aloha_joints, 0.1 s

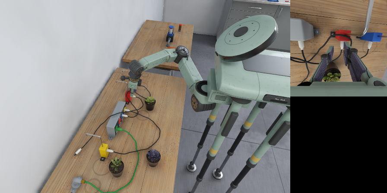R joints 65 108 -76 117 -82 98 50, 674 -69 114, 15 -20 -97, 4 -98 21, 28. Torso joints 619. Base. Camera 395 866 975, 15 -72 -68, -97 -22 2
[1.128, 1.879, -1.332, 2.035, -1.437, 1.713, 0.871, 0.23, 0.619, 0.000, 0.000, 0.000]

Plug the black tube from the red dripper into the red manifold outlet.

[1.195, 1.833, -1.241, 2.082, -1.455, 1.633, 0.821, 0.23, 0.619, 0.000, 0.000, 0.000]
